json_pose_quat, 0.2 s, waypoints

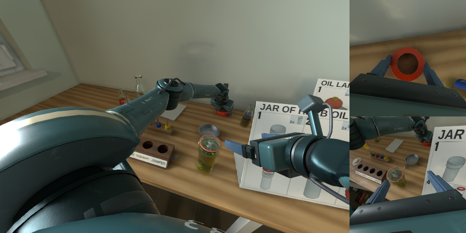R 386 108 221, 39 69 -61, 87 -49 0, 100. L 733 349 25, 57 6 -82, 11 -99 0, 82. Base. Head 48 38. Camera 87 64 484, 53 58 -62, 74 -67 0
{"right": {"position": [0.386, 0.108, 0.221], "rotation": [0.223, -0.775, -0.452, -0.382], "gripper": 0.100}, "left": {"position": [0.733, 0.349, 0.025], "rotation": [0.016, -0.953, -0.050, -0.299], "gripper": 0.082}, "base": [0.000, 0.000, 0.000], "head": [0.838, 0.665]}

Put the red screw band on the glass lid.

{"left": {"position": [0.727, 0.347, 0.053], "gripper": 0.073}}
